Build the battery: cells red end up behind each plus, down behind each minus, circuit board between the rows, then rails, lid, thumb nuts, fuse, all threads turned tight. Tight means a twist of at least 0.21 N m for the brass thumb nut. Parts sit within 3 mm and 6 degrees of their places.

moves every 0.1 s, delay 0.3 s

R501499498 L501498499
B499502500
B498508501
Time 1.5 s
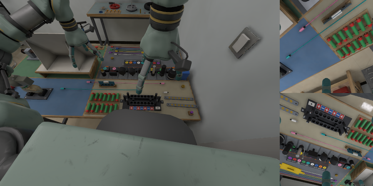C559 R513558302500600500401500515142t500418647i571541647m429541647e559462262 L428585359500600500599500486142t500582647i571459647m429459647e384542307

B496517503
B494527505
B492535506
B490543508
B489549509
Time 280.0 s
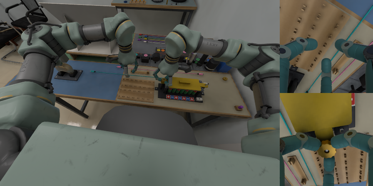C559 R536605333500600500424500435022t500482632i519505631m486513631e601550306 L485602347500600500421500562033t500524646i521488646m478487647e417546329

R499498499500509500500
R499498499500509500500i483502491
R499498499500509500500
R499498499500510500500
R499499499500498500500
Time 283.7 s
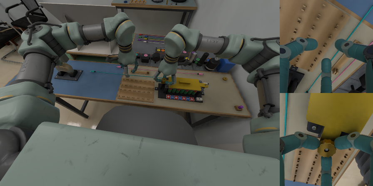C559 R535605333500600500467500406026t500479633i519512633m483510633e600545307 L485602347500600500421500562033t500524646i521488646m478487647e417546329

R500499499501502500500t500506497i490494494m509495495
R501498499501509500500t500507497i489493494m510495494
R501498499501517501500
R501498499500523501500
R502498499500525501500t500508496i487493492m510493493
R502499498500525500500t500509495i485493491m511492492
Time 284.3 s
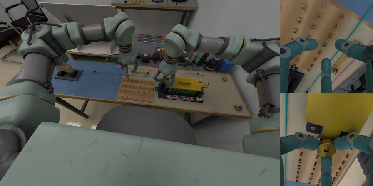C559 R536605333500600501458501409022t500481632i517510632m485510632e601546307 L485602347500600500421500562033t500524646i521488646m478487647e417546329

R502499498500524500500t500510494i484493489m512490491
R501499498500524500500
R501498498500525500500
R501498498500525500500
R501498498500524500500
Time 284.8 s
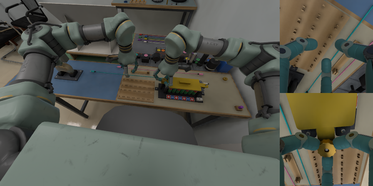C559 R536605333500600501427500431022t500481632i518509632m486510631e601549306 L485602347500600500421500562033t500524646i521488646m478487647e418546329

R501498498500519500500
R501498498500513500500i483496490m510487491
R501498498500509500500
R501498498500509500500
R501498498500509500500i482499490m509485490
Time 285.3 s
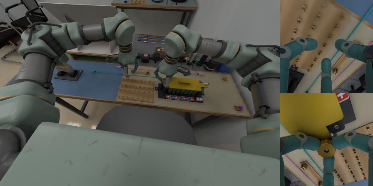C559 R536605333500600501409501458022t500481632i518506632m487512632e601552306 L485602347500600500421500562033t500524646i521488646m478487647e417546329

R501498498500509500500
R501498499500508500500
R501498499500508500500i482499490m509484490
R501498499500509500500
R500499499500498500500i482500490m508483490
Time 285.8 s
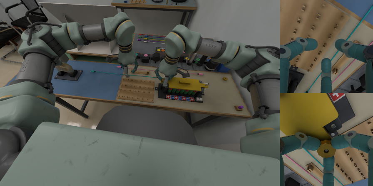C559 R536605333501600501405501470021t500481632i518507632m486513632e601553306 L485602347500600500421500562033t500524646i521488646m478487647e417546329

hold
hold
hold
Ri482500491m509483490
Rt500505497i491498495m506491495 Lt500502500i501499500m499499500
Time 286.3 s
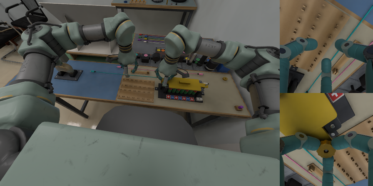C559 R536605333501600501405501470021t500481632i517508632m485512632e600553307 L485602347500600500421500562033t500524646i521488646m478487647e417546329

Rt500501500i499500500m501499500
Rt500499500i501500500m499501500
Rt500498500i502502500m498501500 Lm499500500
Rt500496500i502502500m496501500
Rt500495500i503504500m494501500
Ri503504500m494500500
hold
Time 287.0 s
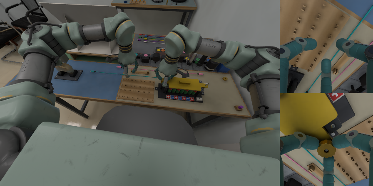C559 R536605333501600500405501470027t500478632i520508632m484514632e600553307 L485602347500600500421500562036t500526646i522487646m477487647e417546329

Rm498499500
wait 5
R500497499
R500493499
R500486499
R500477499
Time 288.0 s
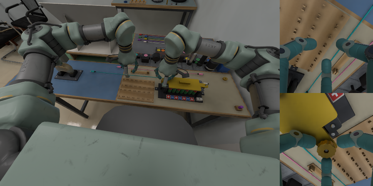C559 R536605333501600500404501470036t500474632i523512632m478513632e600553306 L485602347500600500421500562036t500526646i522487646m477487647e417546329

R500471499
R500470499
R500477498
R500487499
hold
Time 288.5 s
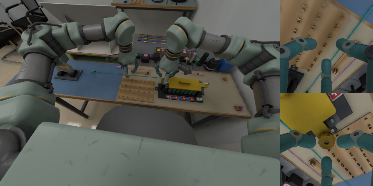C559 R536597333501600501404501471036t500474632i523512632m478513632e600546307 L485602347500600500421500562036t500526646i522487646m477487647e417546329

hold
hold
hold
hold
B500501496
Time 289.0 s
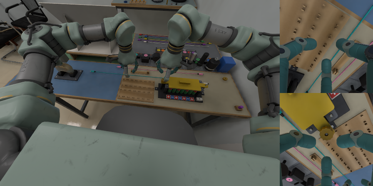C559 R536593333501600500404501470036t500474632i523512632m478513632e600544307 L485602347500600500421500562036t500526646i522487646m477487647e417546329

B498505483
B496509465
R500498498 B494513451
B494514447
B495513454
B497508471
hold
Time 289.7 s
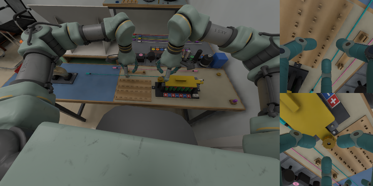C559 R536593332501600500404501470036t500474632i523512632m478513632e601544304 L485602347500600500421500562036t500526646i522487646m477487647e418546330

B500500498
B500500498
B499501495
B499502494
B499502492
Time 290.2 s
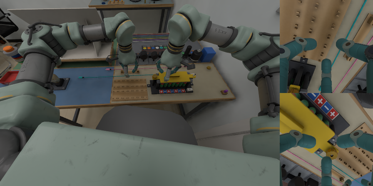C559 R536593333501600500404501470036t500474632i523512632m478513632e600544307 L485602347500600500421500562036t500526646i522487646m477487647e418546329

B499503490
B499503489
B499503487
B498503486
B498504485
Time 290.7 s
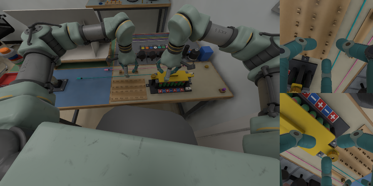C559 R536592333501600500404501470036t500474632i523512632m478513632e600544307 L485602347500600500421500562036t500526646i522487646m477487647e417546329

B498505484
B498505483
B498505482
B498504482
B498505482
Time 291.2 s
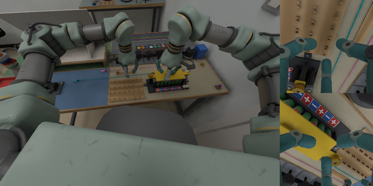C559 R536593333501600500404501470036t500474632i523512632m478513632e600544306 L485602347500600500421500562036t500526646i522487646m477487647e418546329

B498505482
B498505482
B498504482
B498505482
B498505483
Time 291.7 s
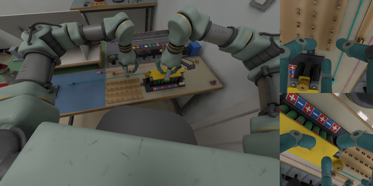C559 R536593333501600500404501470036t500474632i523512632m478513632e600544307 L485602347500600500421500562036t500526646i522487646m477487647e417546329

B498504484
B498504485
B498504485
B498504487
B499503488
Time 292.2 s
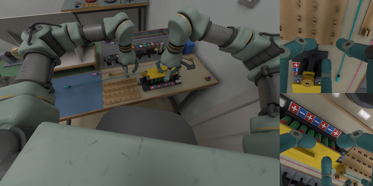C559 R536593333501600500404501470036t500474632i523512632m478513632e600544306 L485602347500600500421500562036t500526646i522487646m477487647e418546329

B499502490
B499502491
B499502493
B499502494
hold
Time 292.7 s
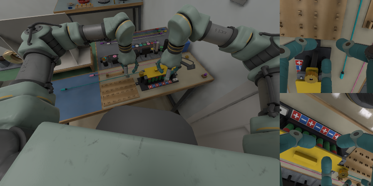C559 R536593333501600500404501470036t500474632i523512632m478513632e600544306 L485602347500600500421500562036t500526646i522487646m477487647e418546329

B500500498
hold
hold
B500501499
B500501498
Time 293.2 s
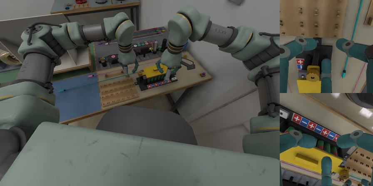C559 R536593333501600500404501470036t500474632i523512632m478513632e600544307 L485602347500600500421500562036t500526646i522487646m477487647e418546329

B499501497
B499501497
B499501497
B500501496
B500501495
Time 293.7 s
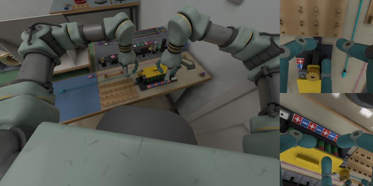C559 R536593333501600500404501470036t500474632i523512632m478513632e600544307 L485602347500600500421500562036t500526646i522487646m477487647e417546329

B500501494
B499501494
B499502494
B499502493
B499502493
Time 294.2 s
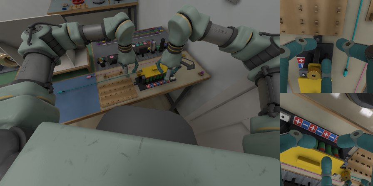C559 R536593333501600500404501470036t500474632i523512632m478513632e600544307 L485602347500600500421500562036t500526646i522487646m477487647e417546329

B499502492
B499502492
B499502492
B499502492
B499503491
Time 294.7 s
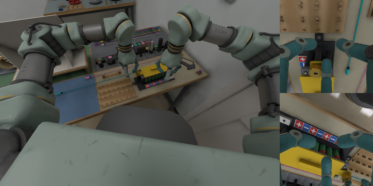C559 R536593333501600500404501470036t500474632i523512632m478513632e600544307 L485602347500600500421500562036t500526646i522487646m477487647e418546329

Lm499498500 B499503491
Lm498496501 B499502491
Lm497494501 B499502490
Lm496493502 B499502490
Lm494490503 B499503490
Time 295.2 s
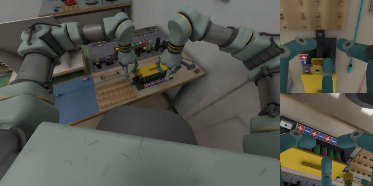C559 R536593333501600500404501470036t500474632i523512632m478513632e600544306 L485602347500600500421500561034t500526646i522487646m479491645e418546329

Lm492489504 B499502491
Lm490487504 B499502491
Lm488485505 B499502491
Lm486483505 B499503490
Lm487478506 B499502490
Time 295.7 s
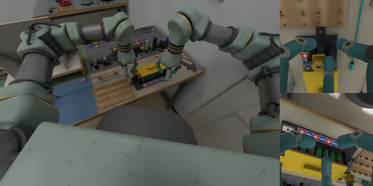C559 R536593333501600500404501470036t500474632i523512632m478513632e601544306 L484602347500600500421500561030t500526646i522487646m483496643e418546329

Lm490477505 B499502491
Lm495479503 B499502492
Lm499481502 B498503493
Lm500480501 B498502493
Lm502480501 B499502493
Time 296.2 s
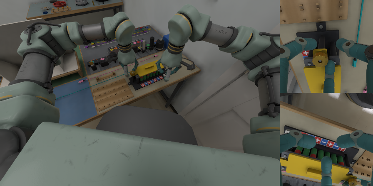C559 R536593332501600500404501470036t500474632i523512632m478513632e600544306 L485602348500600501421500561039t500526646i522487646m470491647e417546328

Lm503479501 B500502493
Lm504478501 B499502493
Lm503490500 B499501494
Lm502497500 B499501495
Lm502501500 B500501496
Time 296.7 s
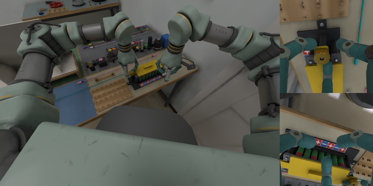C559 R536592332501600500404501470036t500474632i523512632m478513632e601544307 L485601347500600501421500561041t500526646i522487646m473479648e418546329

Lm503504500 B500502496
Lm503506500 B500501496
Lm503508499 B500501496
Lm502509499
Lm501508499 B499501498
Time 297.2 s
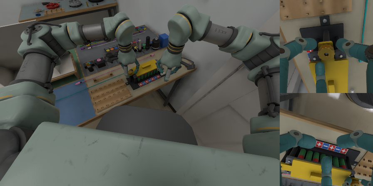C559 R536593333501600500404501470036t500474632i523512632m478513632e600544307 L485601347500600500421500562042t500526646i522487646m477473647e417546329

Lm501507500
Lm500506500
Lm500503500 B500500499
Lm498503500 B500501498
Lm498501500 B500501495
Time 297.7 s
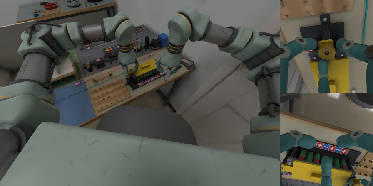C559 R536593333501600500404501470036t500474632i523512632m478513632e600544307 L485602347500600500421500562036t500526646i522487646m480484646e417546329

Lm497501500 B499502492
B499503490
B499503488
B498503486
B498504484
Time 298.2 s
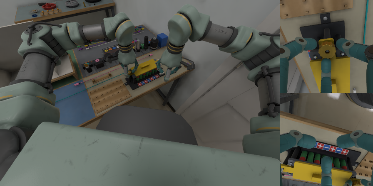C559 R536593333501600500404501470036t500474632i523512632m478513632e600544307 L485602347500600500421500562035t500526646i522487646m478487646e417546329

Lt500498500 B498505483
B498505483
Lt500495499 B498505483
B498504483
Lt500496499 B498504483
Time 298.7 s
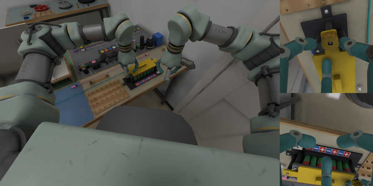C559 R536593333501600500404501470036t500474632i523512632m478513632e600544307 L485602347500600500421500562039t500530647i522487646m477487646e417546329

Lt500495498 B498504483
Lt500493498 B498504484
Lt500490497 B498504486
Lt500491497i498501499m502500499 B499503488
Lt500487496i493504497m507504498 B499502490
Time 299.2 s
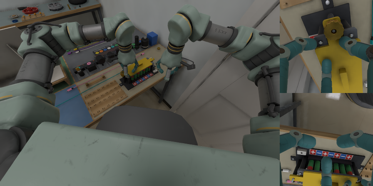C559 R536593333501600500404501470036t500474632i523512632m478513632e600544306 L484602347500600500421500561041t500533648i522487646m477487646e418546329

Lt500481494i487508494m513507495 B499501493
Lt500477492i485509493m515508493 B500501495
Lt500476493m511506495
Li495503498m505503498 B500502493
Lt500488498i515491507m486492507 B498504483
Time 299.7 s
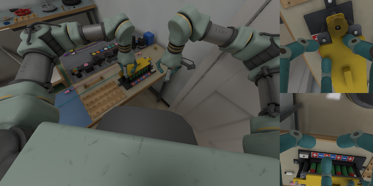C559 R537592333501600500404501470036t500474632i523512632m478513632e601544307 L484602347498600499419499559032t500538649i514492643m485492643e418546329

Lt500486498m485491507 B496508469
Lt500481496 B495511457
Lt500472495 B495514447
Lt500464493 B494516437
L508500505500503500500t500458492 B502496515
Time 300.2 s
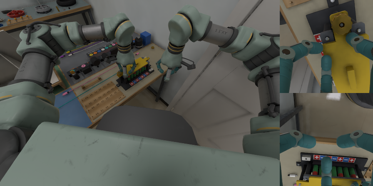C559 R537592333501600501404501470036t500474632i523512632m478513632e603544306 L482602345496600497417498556047t500550650i519489646m481489646e419546331

Lt500455489
Lt500453486
Lt500452484m498502500
Lt500451483m498503501
L509499497t500451482m498504500
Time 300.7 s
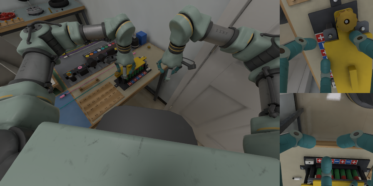C559 R537593333500600500404500471036t500474632i523512632m478513632e602544306 L480602344492599494413496549051t500548650i523487647m479485646e417545328

hold
hold
Lm500508500
Lm500509500
L502498498500500500500
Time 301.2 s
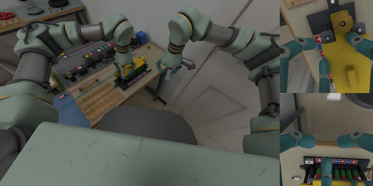C559 R537592333501600500404501470036t500474632i523512632m478513632e602544306 L480602344493600496415496552050t500544650i523487647m477481647e417545328

Lt500453481m500510499
Lm501511499
Lm500517499
Lm500518499
L506497496m500520498
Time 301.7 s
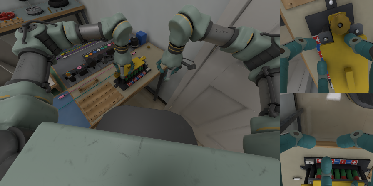C559 R537593332501600500404501470036t500474632i523512632m478513632e601544306 L478602345493600496414496552049t500540650i523487647m477478647e415545327

L506495496m501521498
L505492497m501522497
L504486497m501524497
L504478497m502525496
L500472500t500506504m501510498
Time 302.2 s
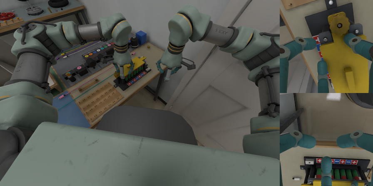C559 R536593332501600500404501470036t500474632i523512632m478513632e601544306 L478602345494600496415497553049t500540649i523487647m477478647e415545327

L498471501t500522513m500492501
L498471501t500524513m498489502
L499477500t500516506m499489502
L500486498
L501493498
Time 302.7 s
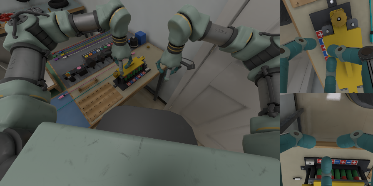C559 R536593333501600500404501470036t500474632i523512632m478513632e600544307 L477590345493600496415496552030t500519644i523487647m478493646e415537327

hold
hold
hold
L493503498501499499500
L486508496502499498500
L477515495502499496500
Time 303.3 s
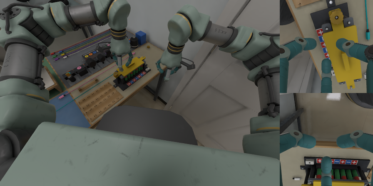C559 R536593333501600500404501470036t500474632i523512632m478513632e600544307 L478587345493600496415496552036t500526646i523487647m477487647e415535327

L473518494502499495500
L476520495502498496500
L484519496502499497500
L493518497
L498516498
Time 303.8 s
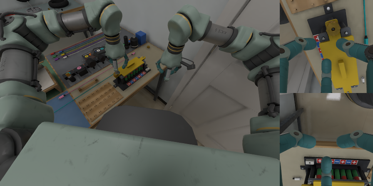C559 R536593333501600500404501470036t500474632i523512632m478513632e600544307 L470593344498600498414499551036t500526646i523487647m477487647e403541322

L500512498
L500507499
L500503499
hold
L501499499
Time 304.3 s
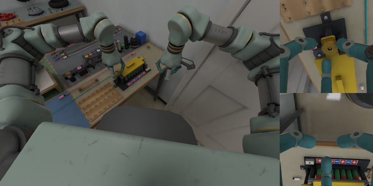C559 R536593333501600500404501470036t500474632i523512632m478513632e600544307 L467601343500600500414500550037t500527647i523487647m477487647e400546320

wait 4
L501498499
hold
hold
Li495503500m505502500
hold
Lm505503500
Li495503500m505503500
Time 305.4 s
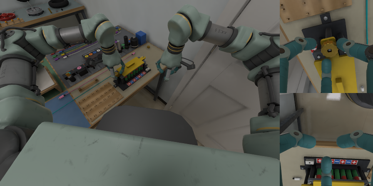C559 R536593333501600500404501470036t500474632i523512632m478513632e600544307 L467601343500600500414500550036t500527647i522487647m478487647e401546321

Li495503500m505503500
Li495503500m505503500
Li495503500m505503500
Li498501499m502501499
Lt500493498i492504496m508505496
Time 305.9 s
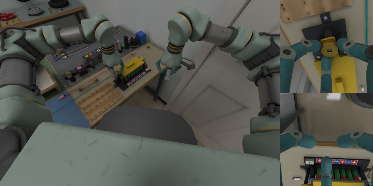C559 R536593333501600500404501470036t500474632i523512632m478513632e600544307 L467601343500600500414500550025t500527647i515491647m485491647e401546321

Lt500488495i486508491m514508491
Lt500485494i482510489m518511489
hold
Li484511490m516511490
Li485511490
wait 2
L500498499500507500500t500484493i482513488m518513487
L500498499500515500500t500483493m519513487
L500498498500521500500i482513487
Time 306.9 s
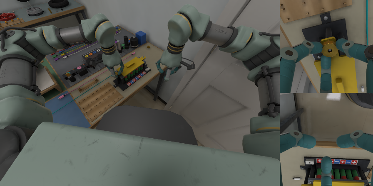C559 R536593333501600500404501470036t500474632i523512632m478513632e600544307 L467601343500600500414500550021t500525646i512492646m487492646e401547321

L499498498500522500500i482514487
L499498499500522500500i483515488
L499498499500522500500i485515489m522510487
L499498499500522500500
L499498499500522500500i487517489m524508487
